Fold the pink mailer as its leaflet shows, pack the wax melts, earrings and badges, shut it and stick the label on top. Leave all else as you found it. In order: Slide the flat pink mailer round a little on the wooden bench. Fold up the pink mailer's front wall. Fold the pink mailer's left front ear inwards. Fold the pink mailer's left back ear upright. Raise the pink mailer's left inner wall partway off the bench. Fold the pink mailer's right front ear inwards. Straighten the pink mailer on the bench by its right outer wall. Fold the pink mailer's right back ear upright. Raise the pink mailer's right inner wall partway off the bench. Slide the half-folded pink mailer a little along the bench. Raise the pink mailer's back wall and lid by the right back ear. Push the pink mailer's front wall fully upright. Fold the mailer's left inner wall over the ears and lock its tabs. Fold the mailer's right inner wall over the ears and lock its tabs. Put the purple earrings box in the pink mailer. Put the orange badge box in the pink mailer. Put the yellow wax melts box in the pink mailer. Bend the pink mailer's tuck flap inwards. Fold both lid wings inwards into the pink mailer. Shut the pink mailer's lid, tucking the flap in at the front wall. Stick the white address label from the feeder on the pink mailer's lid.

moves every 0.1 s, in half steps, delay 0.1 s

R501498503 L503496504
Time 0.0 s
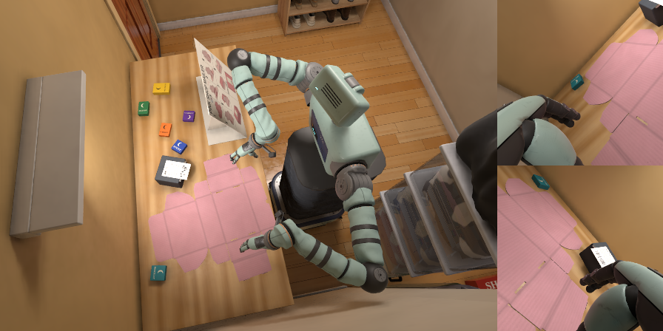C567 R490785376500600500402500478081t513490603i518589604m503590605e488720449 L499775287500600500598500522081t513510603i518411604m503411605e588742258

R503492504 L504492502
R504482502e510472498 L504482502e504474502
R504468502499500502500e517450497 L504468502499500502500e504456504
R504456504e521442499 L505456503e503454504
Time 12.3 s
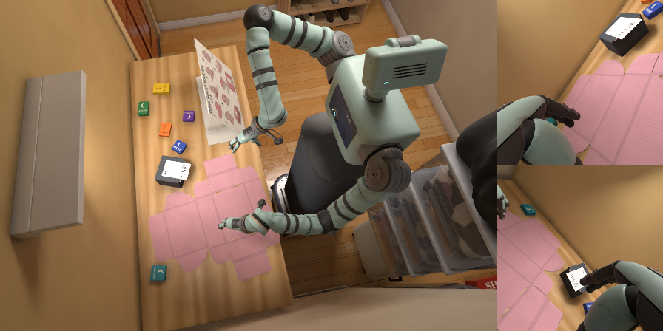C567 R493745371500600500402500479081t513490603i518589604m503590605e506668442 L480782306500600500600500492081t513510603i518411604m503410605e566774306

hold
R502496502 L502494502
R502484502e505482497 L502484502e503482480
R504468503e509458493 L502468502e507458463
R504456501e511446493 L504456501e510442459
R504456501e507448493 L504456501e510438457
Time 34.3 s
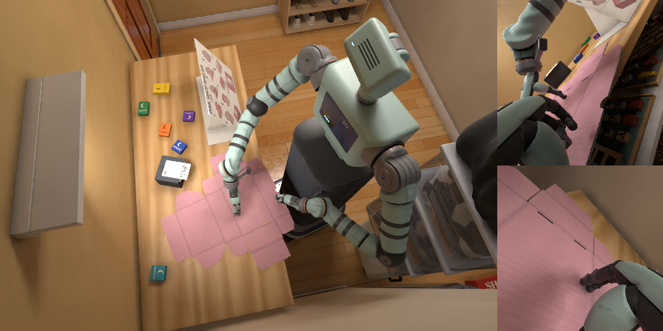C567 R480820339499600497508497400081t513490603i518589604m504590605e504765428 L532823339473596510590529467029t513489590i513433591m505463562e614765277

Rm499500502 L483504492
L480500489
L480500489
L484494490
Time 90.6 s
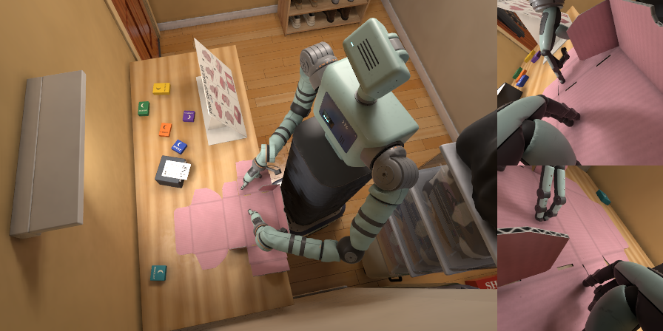C567 R496821363501600500416500446061t515490602i514590603m505536563e554786437 L502820316499600502545502411081t513511603i518411604m504411605e580762280

Rt506503500i500494502
Rt508503500i500494502 Lt501499500
Rt507503501 Lm501506502
Rt506503501
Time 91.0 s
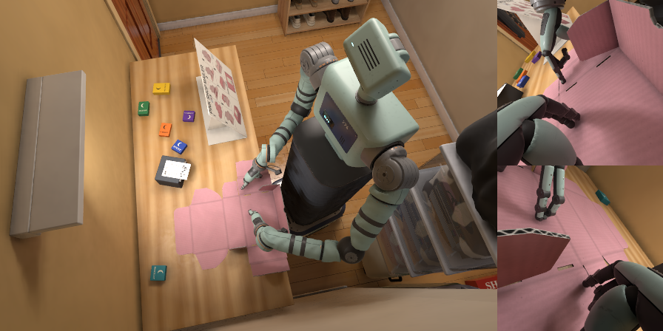C567 R496821362501600500416500446060t514490602i513590604m505536563e554786438 L502820316498600502545503411081t514510603i518411604m504413606e580762280

Ri500493502 Lt500499500m501505502
L502512498495500495500
Lm500504501
hold
Rt505503500 Lt499501500m500503501
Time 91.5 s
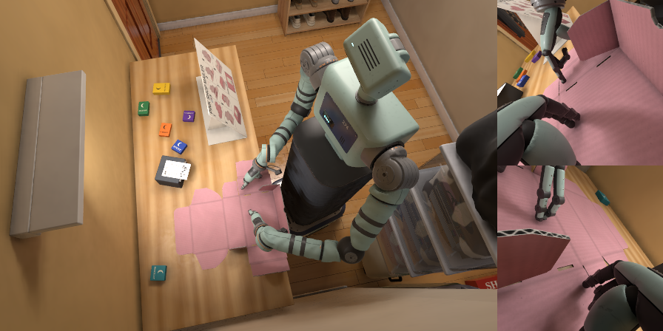C567 R496821362500600500416500446060t514490603i513589604m505536563e554786438 L502820316499600502545502411081t514510603i518411604m504413605e580762280

hold
L502516498
Ri501494501 L502518498m500502502
L502520498
Rt505503501i501493502 L502522498m500501502
Ri501492502
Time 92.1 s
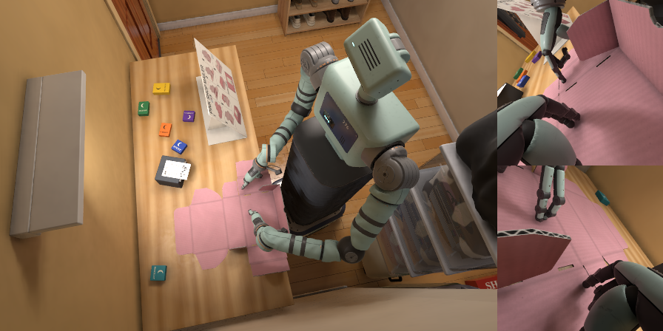C567 R496821362500600500416500446059t514491602i513588603m505536563e554786438 L502820316498600502545503411081t513511603i518411604m504412605e580762280

Ri501491503 L502522498m500500502
Rt504503500i501490502 Lt500500499
Ri501489503
Ri501488503 Lm500499502
Ri501487503 Lt500499500
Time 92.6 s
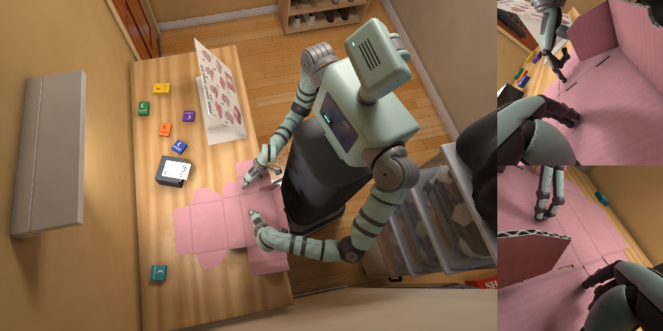C567 R496821362500600499416499446058t514491602i513587604m505536563e554786438 L502820316498600502545503411081t512511602i518411604m503412605e580762280

Rt503503501 Lt501497501m500499502
L500524500t501496501m500499502
Lt501495501m500498502
Lt501494502
Rt503502500 Lt501493502
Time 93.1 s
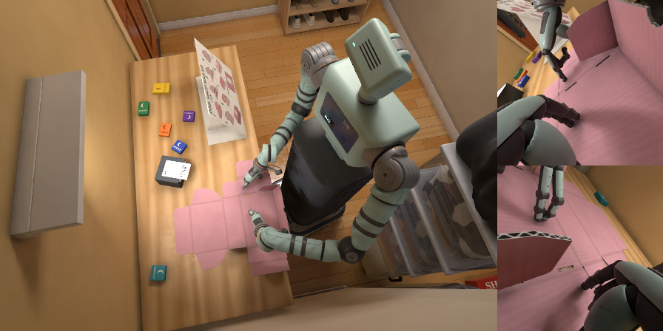C567 R497820362500600499416499446056t514492602i513585605m505536563e554786438 L502820316498600502545503411081t513510603i518411604m504411605e580762280

hold
Lt501494501
Lt501495501
L500524502
Lt501496501m499498502
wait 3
L500524502m499498501
Lm499497501
hold
Lt501497500
Rt502503502i501489503 Lm499497500
R501492504500490502500t500507502i500490498e480498526 Lt501496501
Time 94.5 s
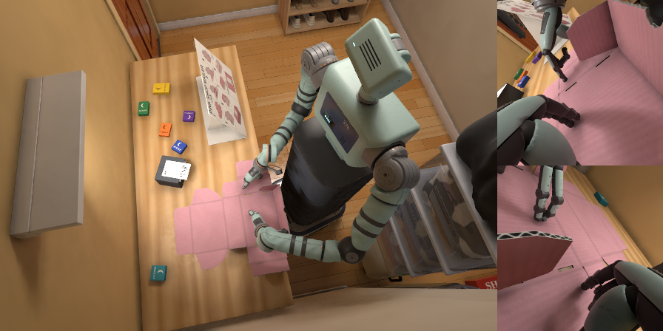C567 R497820362499600499416499446056t513491602i513584605m505536563e554786438 L502820316498600502545503411081t513509603i518411604m503410606e580762280

R506470510496476507500t500514496i500487490e454494560
R495456511494468511500t499516488i500493487e440488567
R480456508492466510500i500495488e439484554 Lt501496501
R465468501492466510500t499503493i500499494e433478545
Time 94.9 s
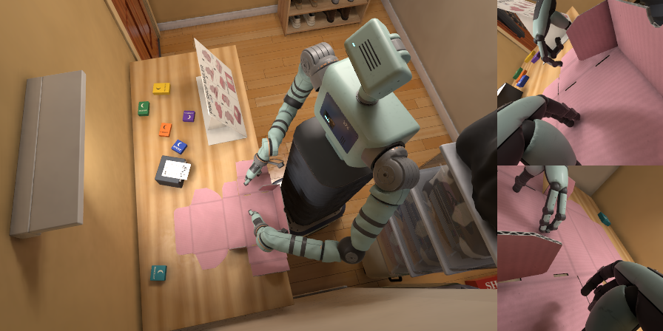C567 R496813364492600494430490430031t514509594i513569594m505536563e543784450 L502820316498600502545502411081t513509603i518411604m504411605e580762280

R454484494493466513500t499502497i500498498
R448494493493466513500t500504500i501495499m500500499
R446496492492466510500t500499500i500499500
R448496493492466510500t500501500i500498500
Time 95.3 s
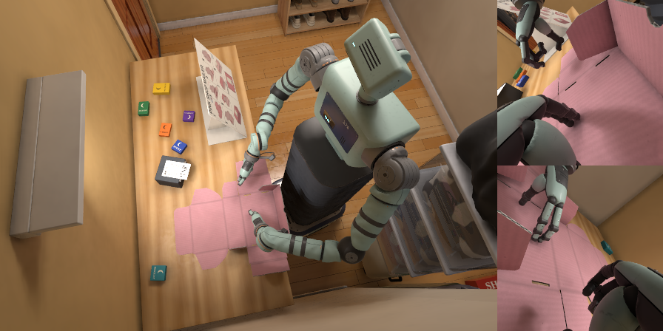C567 R486810362485598486452480415027t513511592i514565591m505536562e526777457 L502820316498600502545502411081t513509603i518411604m504410605e580762280

R448498493491466512500t500500499i500502500
R450498493491466512500i500502500
R450498493494466511500t500500499
R454508494494468511500 Lm499497502
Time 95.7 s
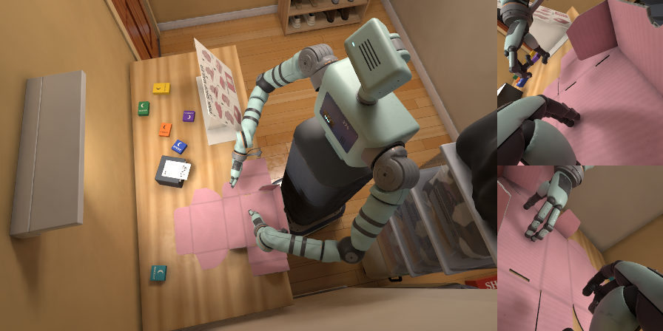C567 R475810360481595476478472407028t513511591i513568591m505536562e510766461 L502820316498600502545502411081t513509603i518411604m504411605e580762280

R460522495492472508500
R470536497494482507500
R484546499
R494542499500498500500 Lm498496501
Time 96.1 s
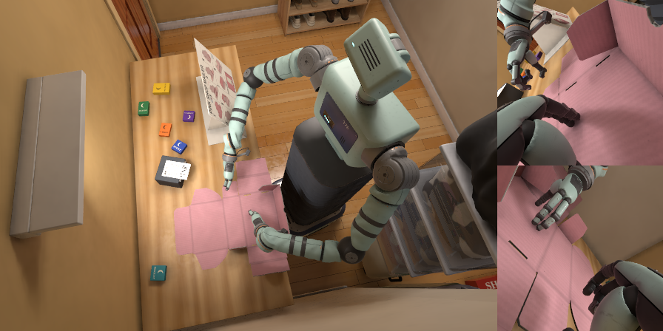C567 R469816359479593470492468406028t513511591i513568591m505536562e501758459 L502820316498600502545503411081t514509603i518411604m504411605e580762280

R498530498
R498516498
hold
Lm498496501
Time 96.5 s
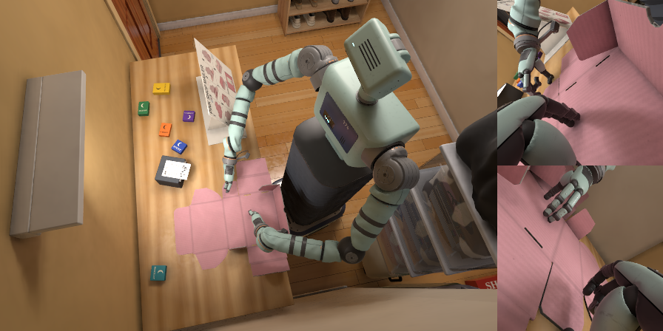C567 R469821359480593470493468406028t513511591i513568591m505536562e500758456 L502820316498600502545503411081t513509603i518411604m504411605e580762280

Lt500496501m497496501
hold
hold
R498500502
R500500500
Lm498495500
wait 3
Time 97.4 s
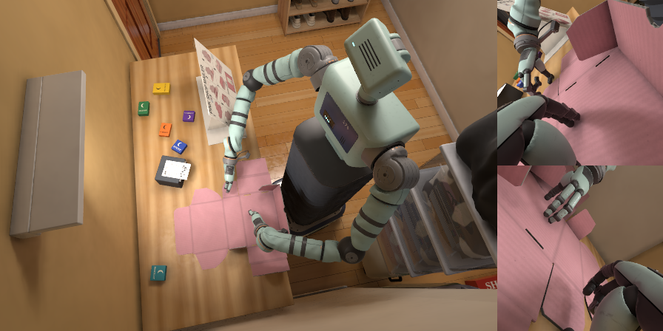C567 R469822358480593470493468406028t513511591i513568591m505536562e500758456 L502820316498600502545503411081t513509603i518411604m503410605e580762280

hold
hold
Lm497495501
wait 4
R498500498
R500502492
R498502489
Lm498495500
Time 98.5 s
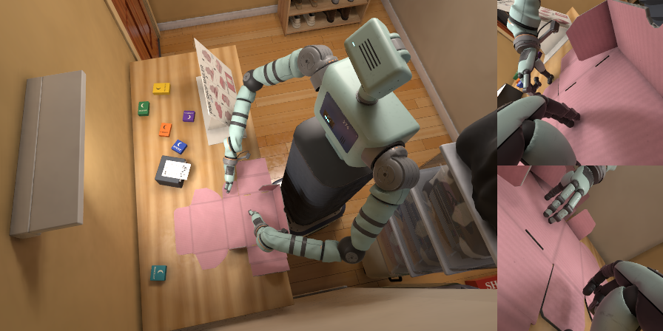C567 R470821358480593470493468406030t513510591i513568591m505536562e500759455 L502820316498600502545503411081t513509603i518411604m503411605e580762280

R497504495
Rt501502499
Lm498494500
R499504494
R499500494500500498500t501502499
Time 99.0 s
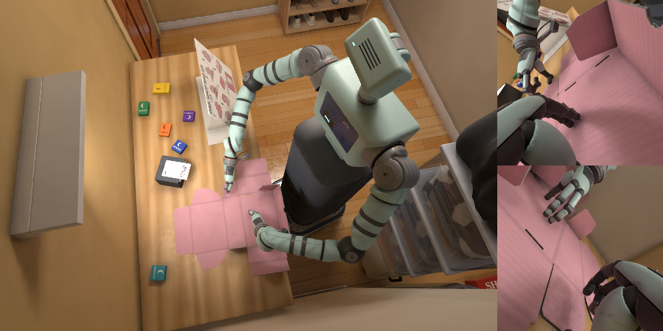C567 R470822358480593470493468405029t513510591i513568591m505536562e500759455 L502820316498600502545502411081t513509603i518411604m503411605e580762280

R497496493502502498500 Lm499494501
R498490491506502499500
R500486492509502498500t501503499
R498486491507502497500
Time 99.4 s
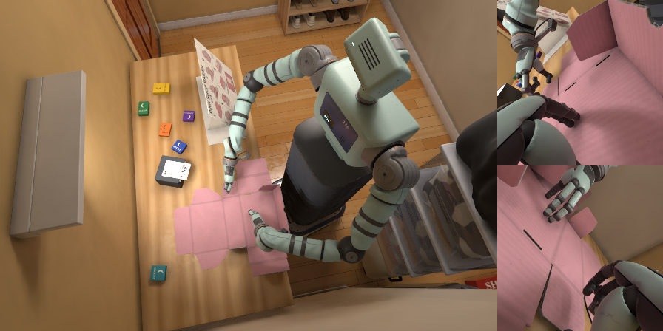C567 R470820358480595475492473404029t513510591i513568591m505536562e501760455 L502820316498600502545503411081t513509603i518411604m504411605e580762280

Rt501503499 Lm498493500
hold
hold
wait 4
R500490490506502499500
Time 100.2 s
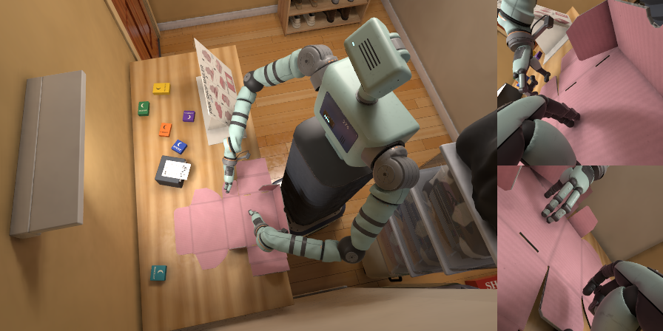C567 R469819358480595477491475404029t513511591i513568591m505536562e501760455 L502820316498600502545503411081t513509603i518411604m503411605e580762280

R499482485515502497500t501503499 Lm498492500
R498478481517504496500
R499476477519504498500t501503498
R499476475519504498500
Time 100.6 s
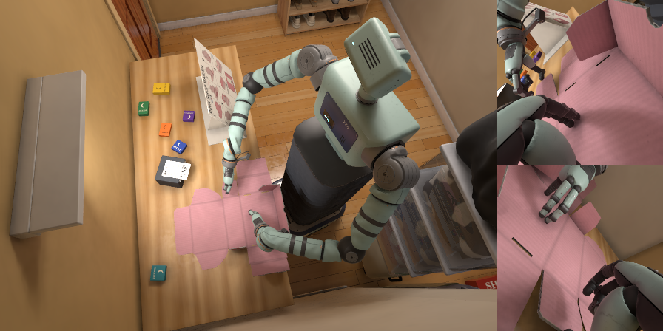C567 R470815356481598490489487401029t512511591i513568591m505536562e499759451 L502820316498600502545503411081t513509603i518411604m503411605e580762280

R500478473519504496500
R501482469521504496500
R500486473517504496500
R497494495500500498500t502502499
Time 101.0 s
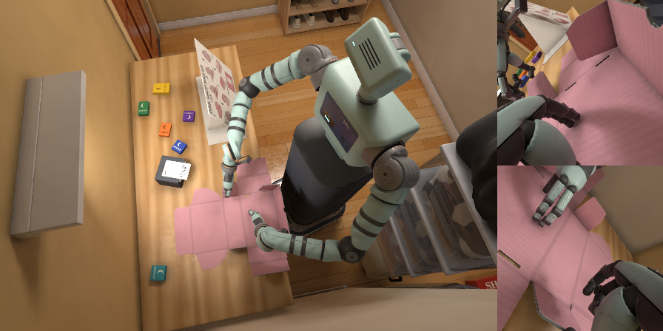C567 R470810352483599504486502401027t512512590i513568591m505536562e495756443 L502820316498600502545503411081t513509603i518411604m503411605e580762280

R496502520483498502500 Lm499492500
R495512532467494503500t501500500 Lt501497500
R494522538456492505500t500498501
R497532532458494505500t499497501 L501522504
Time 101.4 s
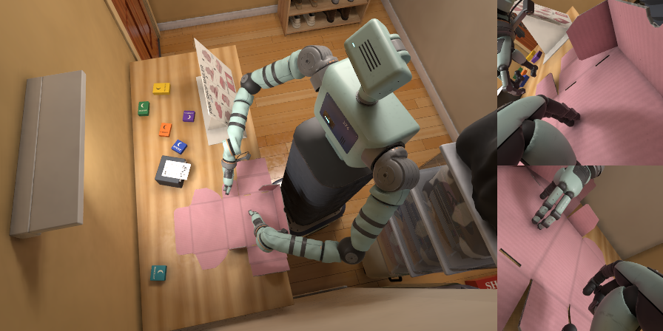C567 R470812357481597482490480402026t514513590i513568591m505536562e500758455 L502820316498600502545502411081t514508603i518411604m504409605e580762280

R497538524468496505500
R494540511 Lm498493500
R495534497500500500500 Lt501497501
R500518484
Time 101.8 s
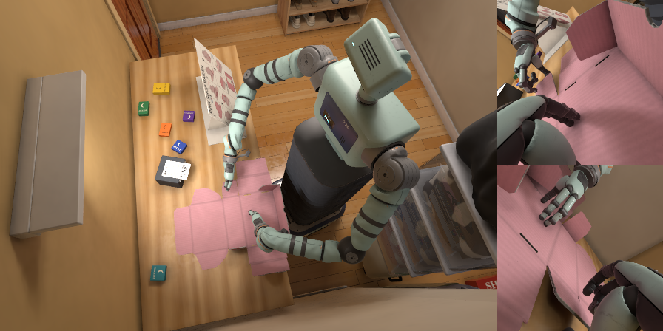C567 R469820359479593469493467406028t513511591i513568591m505536562e501759457 L502820316498600502545503411081t513508603i518411604m504410605e580762279

R501506478 Lm498493500
R501500476
R501496478 Lm498493500
R500486484
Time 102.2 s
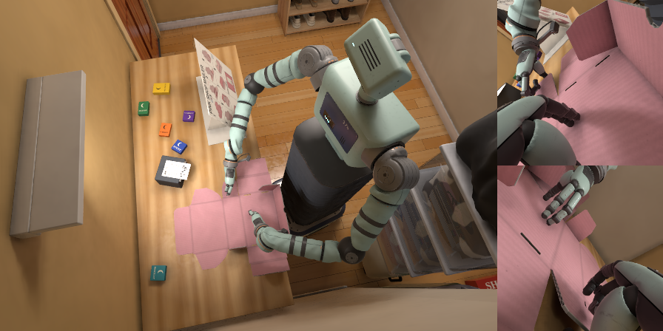C567 R470821354480593470493468406028t513511591i513568591m505536562e502761453 L502820316498600502545503411081t513508603i518411604m504410605e580762280

R498476489
R501470488
R500466480
R501464469
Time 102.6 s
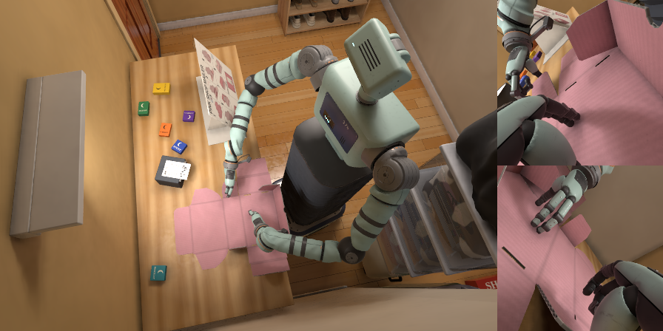C567 R471815350479593470493468406029t513511591i513568591m505536562e502762452 L502820316498600502545503411081t513508603i518411604m504410605e580762280

R502466462 Lm498494500
R504474456
R505482450
R507494448
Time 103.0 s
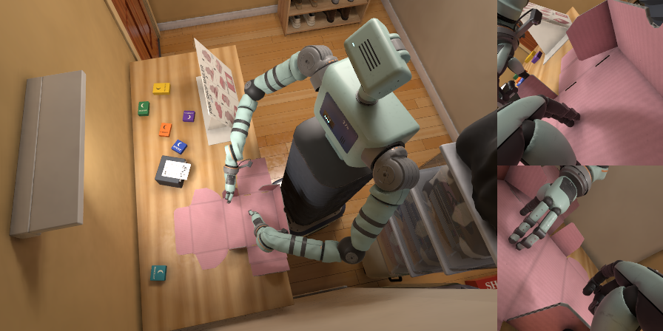C567 R472809340480593470493468406029t513511591i513568591m505536562e502763444 L502820316498600502545503411081t513508603i518411604m504410605e580762280

R505504450
R504514454 Lm498494499
R505522460
R503526468
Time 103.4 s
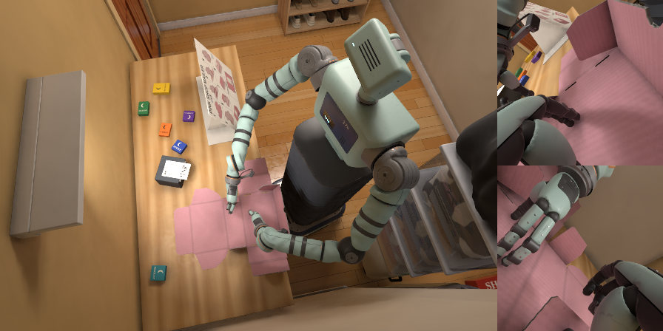C567 R474812330480593470493468406029t513511591i513568591m505536562e503764433 L502820316499600502545502411081t513508603i518411604m504410605e580762280

R501528476
R500528484
R498526489 Lm498494501
R497520493
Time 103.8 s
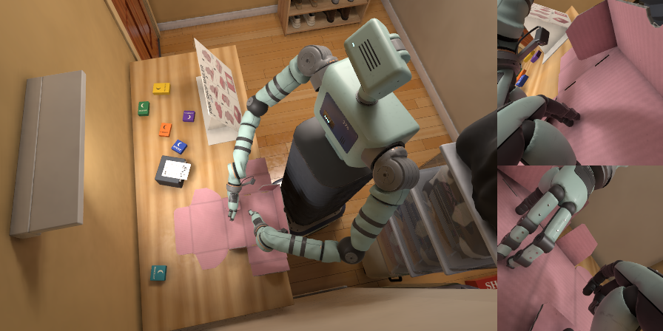C567 R474818326480593470493468406028t513511591i513568591m505536562e504765427 L502820316499600501545502411081t513508603i518411604m504410604e580762280

R498514498
hold
R498502502500500498500
R497460503501498496500
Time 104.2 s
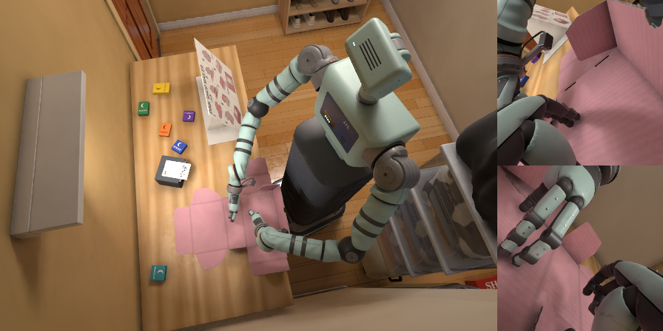C567 R475819325480593471493469405028t512512590i513568591m505536562e504765427 L502820316498600502545502411081t513508603i518411604m503410605e580762280

R497412512501494496500 Lm498494500
R502400537499492496500
R510418566501490496500
R519454592501490494500 L501520504m498495500
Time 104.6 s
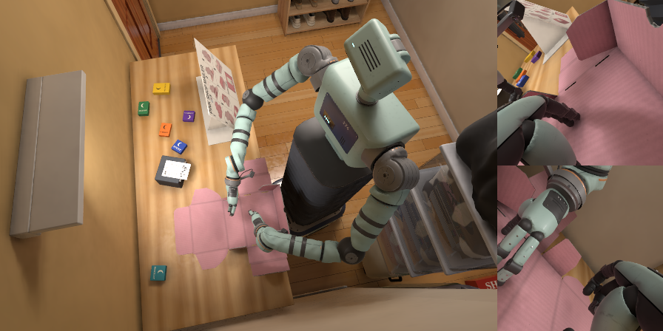C567 R476801333484594470497470405028t513511591i513568591m505536562e498759439 L502820316498600502545502411081t513508603i518411604m504410605e580762280

R525486612501492494500
R527500619501492494500e512482613
R531506619501490494500e517472610 Lm498495501
R536518614501490494500e522468603
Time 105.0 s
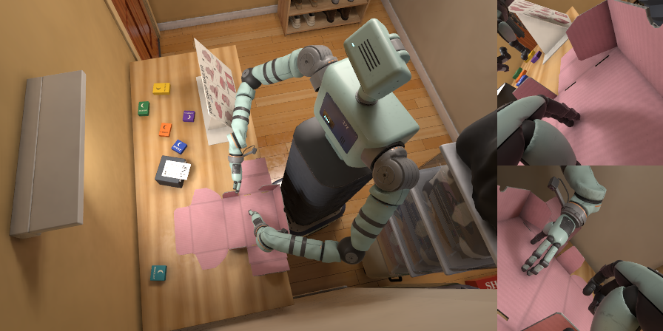C567 R482799357489595470502470405028t513511591i513568591m505536562e500755463 L502820316499600502545502411081t513508603i518411604m503410605e580762279

R544530608504490493500
R549540603504490493500
R548548597501492494500
R537570574 Lm498495500
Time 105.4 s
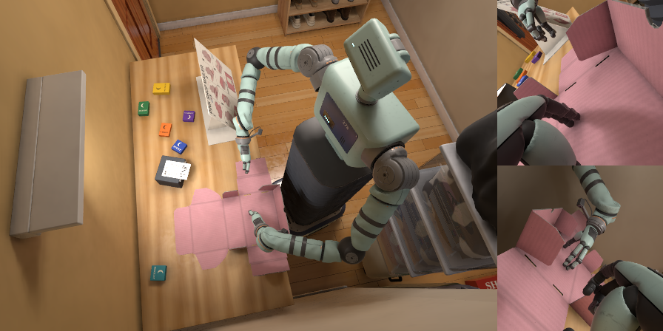C567 R492806377494595471507471404028t513511591i513568591m505536562e505750478 L502820316498600502545503411081t513508603i518411604m503410605e580762279

R523586544
R510566521 L500520502
R501536506 Lm499495500
R498514500
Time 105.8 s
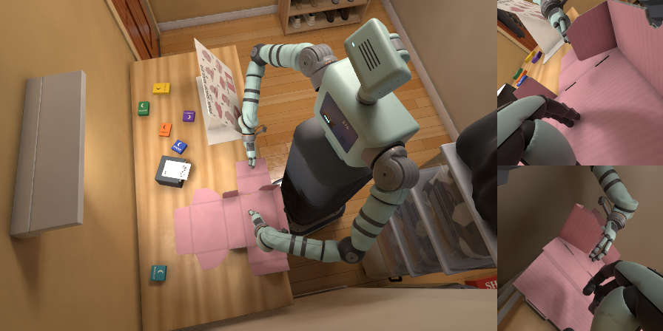C567 R497822386495596471507471404028t513511591i513568591m505536562e509750482 L502820316498600502545503411081t513508603i518411604m503410605e580762279

hold
hold
hold
hold
hold
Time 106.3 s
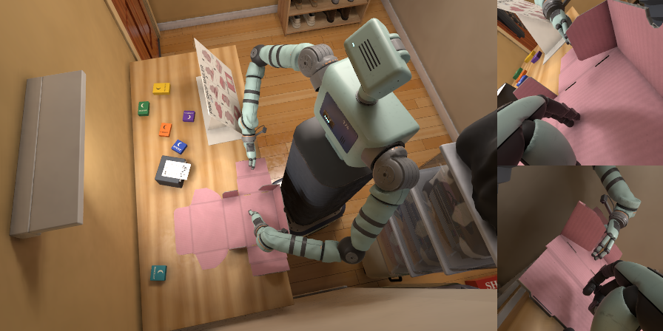C567 R497822386495596471507472404028t513511590i513568591m505536562e509750482 L502820316498600502545502411081t513508603i518411604m503410605e580762279

Rt500499500
Lt502497500
hold
hold
Lm499496501
hold
Lm499497501
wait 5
R498500498
R500500490
R503500486
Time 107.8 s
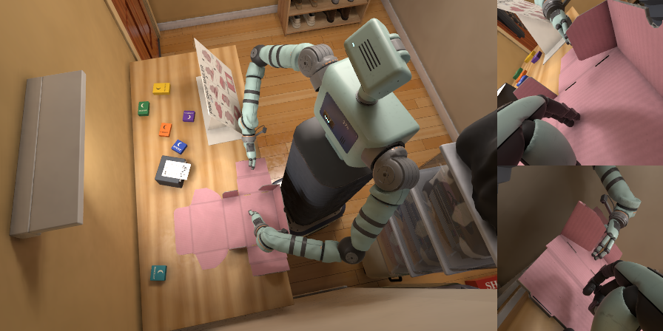C567 R497822386495596471507472404029t513511590i513568591m505536562e509751481 L502820316498600502545503411081t513508602i518411604m503410605e580762279

R501500494t501499500 Lm499497500
R500500498
Rt502500500
R501500496 Lm499497501
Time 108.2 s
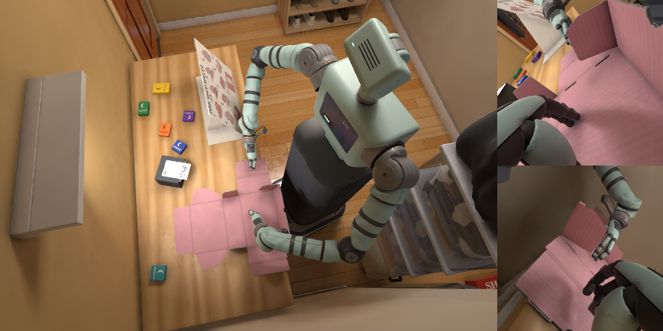C567 R497822385495596471507472404029t512510591i513568591m505536562e509751481 L502820316499600502545502411081t514508602i518411604m504410605e580762279

R501500494
Rt502501500 Lt501497501
R501496496502500498500
R499490494506500499500
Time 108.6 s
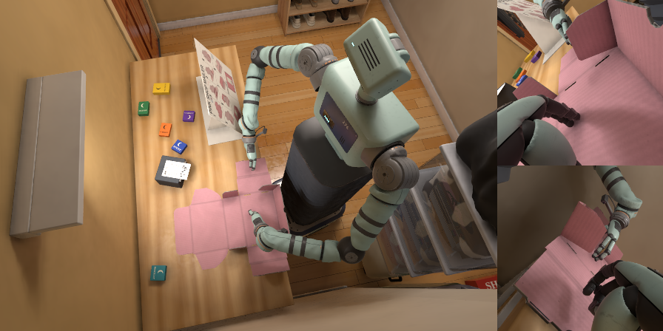C567 R497822385495596472507472404030t512510591i513568591m505536562e509752481 L502820316498600502545502411081t514508602i518411604m504410605e580762279

R500484492508500502500t502501500 Lt500497501
R500484492508500500500
Rt501502499
Rt501503499
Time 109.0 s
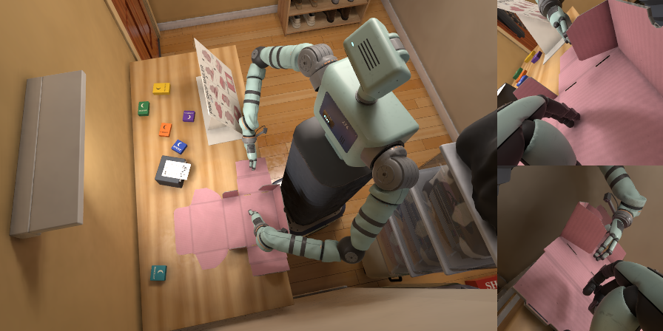C567 R497820384495597478508478403030t514509591i513568591m505536562e510752481 L502820316498600502545502411081t513509603i518411604m503411605e580762279

Rt501503498 Lt500497500m499495501
Rt501504498
Rt500504498
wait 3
R501486488506500499500 Lm499494501
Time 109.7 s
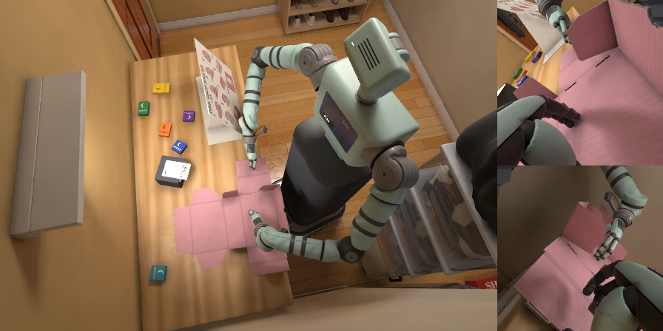C567 R497820385495597478508478403029t513510591i513568591m505536562e510752481 L502820316498600502545503411081t513507603i518411604m503411605e580762279

R501476484514502501500
R500474480518502502500
R501474478520502500500t500503498 Lm499493500
R500472473520502500500t500504498
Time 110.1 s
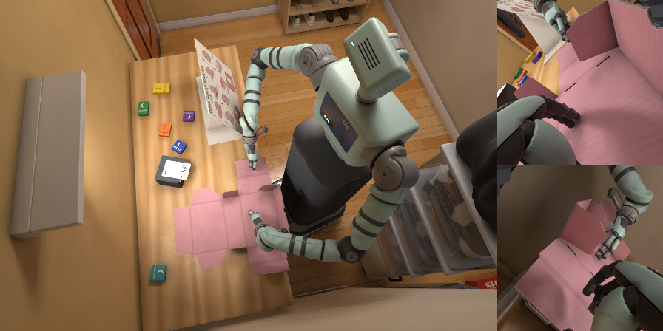C567 R498816383494599489507489401029t513511591i513568591m505536562e508753478 L502820316498600502545503411081t513507603i518411604m503411606e580762279

R501474469520502502500
R501478467520502502500
R501482467520502500500
R501486466518502500500 Lm500493499
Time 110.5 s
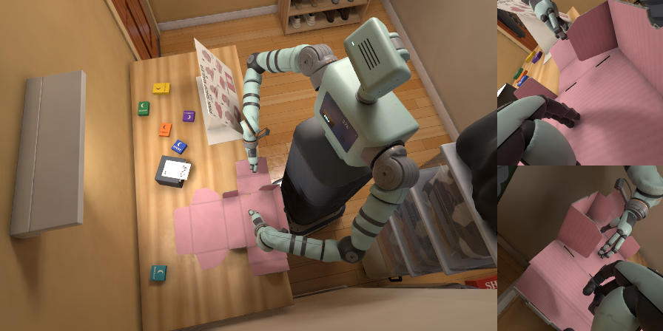C567 R498811380492600503506503400028t513511590i513568591m505536562e504753473 L502820316498600502545503411081t513507603i518411604m503411606e580762279

R500488471514502501500
R497492493492500498500t501502499 Lm500492499
R496496520468498497500
R493510541456498496500
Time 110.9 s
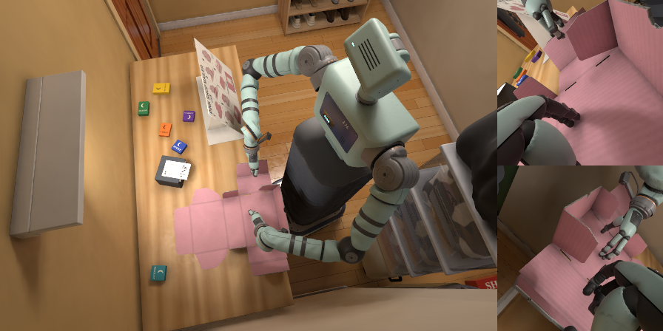C567 R499808376493599509506510401026t513513590i513568591m505536562e501753467 L502820316499600502545502411081t514506603i518411604m504410605e580762279

R493526552452496496500t500498501
R493538543456496496500t500497501
R493546531464498498500e512484527 Lm499494500
R490544516473500500500e516508510
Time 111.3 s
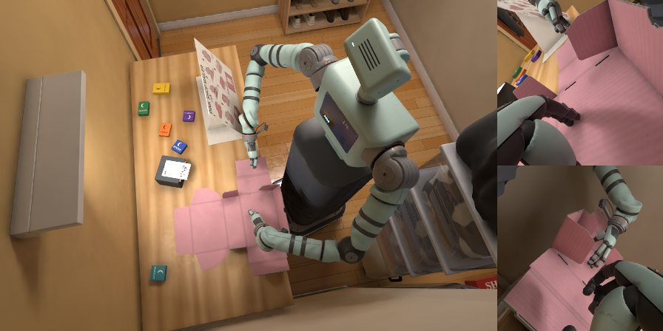C567 R498813384496597476509476403027t513512590i513568591m505536562e509749483 L502820316499600501545502411081t513506603i518411604m503408605e580762279

R491534502481502502500e536538502
R499516485489500502500e526534491 L502520500m499499501
R504504474e496512483 Lm499500501
R503498468e476498478
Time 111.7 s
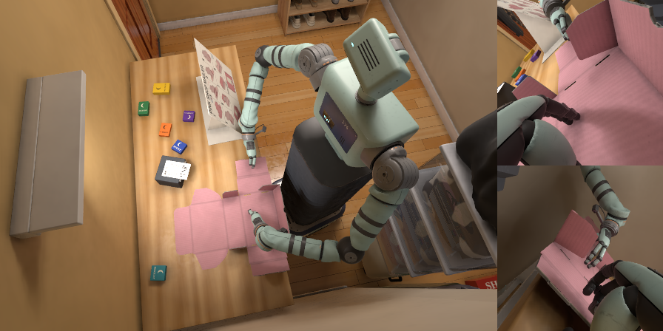C567 R498820384496592461508462408028t514511591i513568591m505536562e513754482 L502820316499600501545501411081t513507603i518411604m503406604e579762280

R503494468500500498500e470494477 Lm499501502
R501486478502500492500e471486483 L502522500m500502502
R498476489503500486500e471476492 Lm499503502
R498468489503504488500t499500500e459460491
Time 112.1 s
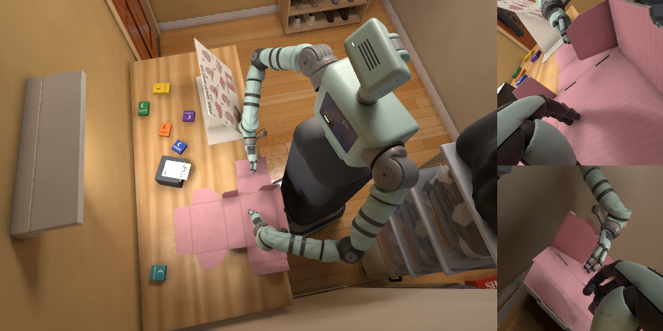C567 R498818379499593462507462408029t514511591i513568591m505536562e507751479 L502820316499600501545502411081t513507602i518411604m503407605e579762280

R499462487503506495500e466460495 Lm499504502
R500454484502508498500e507500508 Lm500504502
R501444476504512499500e540538513 L502522498m500505502
R499440467506516499500
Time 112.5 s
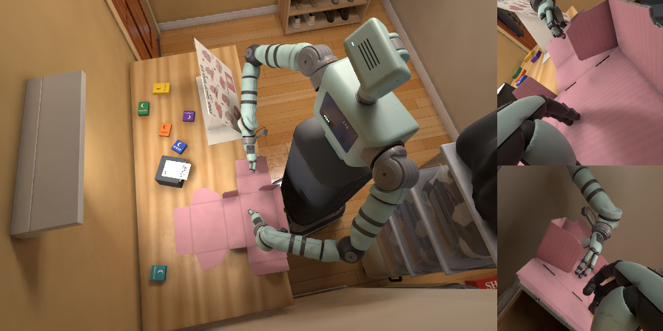C567 R499809376501593464501464407029t513511591i513568591m505536562e507750480 L502820316499600502545502411081t514508602i518411604m504407605e579762280

R499438459506516501500 Lm499506502
R501442451506516499500
R502448443506516499500 Lm500507502
R502454437506516499500 Lm500507503
